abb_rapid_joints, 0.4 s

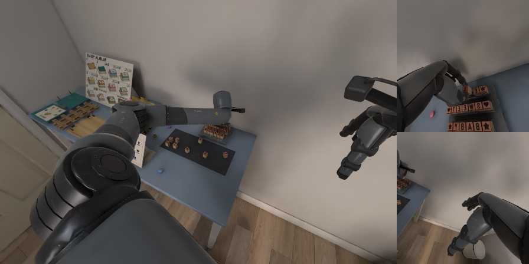R joints 94 67 -55 120 -99 94 -107, 441 -53 382, 0 0 -100, 100 0 0, 96, tips 17 -13 122, 29 106 123, 6 107 125, -18 107 121. L joints 42 61 -56 89 35 -65 78, 668 359 71, 0 0 -100, -85 -53 0, 1, tips 15 -35 123, 25 -60 124, 6 -45 64, -14 -43 57. Torso joints 665. Camera 112 53 621, 53 45 -72, 65 -76 0
T_ROB_R: MoveAbsJ [93.8,67.2,-55.3,120.2,-99.1,94.2,-107.0], vmax, fine, tool0;
T_ROB_R: g_MoveTo 96.0;
T_ROB_R: Set_thumb [16.8,-12.7,121.9];
T_ROB_R: Set_index [29.1,106.0,123.5];
T_ROB_R: Set_middle [5.6,107.0,124.6];
T_ROB_R: Set_ring [-18.0,106.8,121.1];
T_ROB_L: MoveAbsJ [41.9,61.1,-55.9,89.1,34.7,-64.8,78.3], vmax, fine, tool0;
T_ROB_L: g_MoveTo 1.3;
T_ROB_L: Set_thumb [15.5,-34.7,122.8];
T_ROB_L: Set_index [24.7,-60.2,124.3];
T_ROB_L: Set_middle [5.6,-44.8,63.5];
T_ROB_L: Set_ring [-13.5,-42.7,56.5];
Set_torso [664.8];

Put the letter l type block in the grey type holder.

T_ROB_L: MoveAbsJ [39.9,59.3,-56.0,88.3,29.6,-65.6,85.2], vmax, fine, tool0;
T_ROB_L: g_MoveTo 0.0;
T_ROB_L: Set_thumb [19.3,-47.0,118.8];
T_ROB_L: Set_index [23.7,-47.2,119.3];
T_ROB_L: Set_middle [5.6,-44.6,64.1];
T_ROB_L: Set_ring [-13.4,-42.7,56.4];
